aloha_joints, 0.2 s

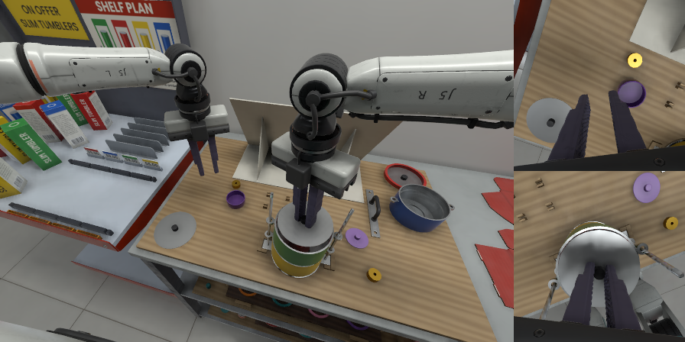R joints 106 13 -101 97 -73 87 -67, 398 -27 167, -5 -10 -99, -53 -84 11, 15. L joints 104 41 -108 89 -79 82 74, 512 231 139, 0 0 -100, 48 -88 0, 26. Torso joints 359. Base. Head 13 45. Camera 149 18 530, 69 15 -71, 22 -98 0
[1.813, 0.716, -1.878, 1.553, -1.381, 1.432, 1.292, 0.21, 1.856, 0.226, -1.767, 1.685, -1.269, 1.520, -1.177, 0.11, 0.359, 0.000, 0.000, 0.000, 0.220, 0.785]

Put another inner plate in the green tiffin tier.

[1.813, 0.716, -1.878, 1.553, -1.381, 1.431, 1.292, 0.21, 1.854, 0.228, -1.769, 1.694, -1.272, 1.516, -1.170, 0.00, 0.359, 0.000, 0.000, 0.000, 0.219, 0.785]
